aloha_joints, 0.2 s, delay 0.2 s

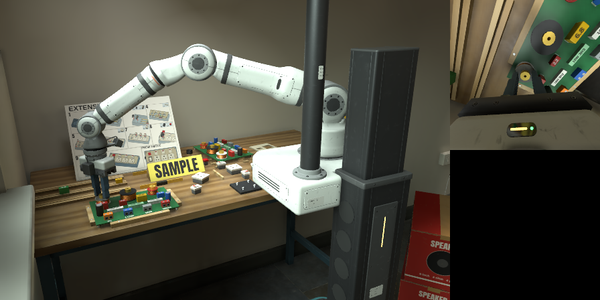R joints -70 66 57 0 57 124, 306 664 50, 0 -1 -100, -81 -59 1, 28. Torso joints 572. Base. Camera -860 716 544, 88 -36 -31, -39 -92 -2
[-1.217, 1.158, 1.003, -0.005, 0.990, 2.156, 0.25, 0.572, 0.000, 0.000, 0.000]

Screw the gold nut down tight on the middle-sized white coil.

[-1.217, 1.155, 1.009, -0.003, 0.985, 1.248, 0.25, 0.572, 0.000, 0.000, 0.000]
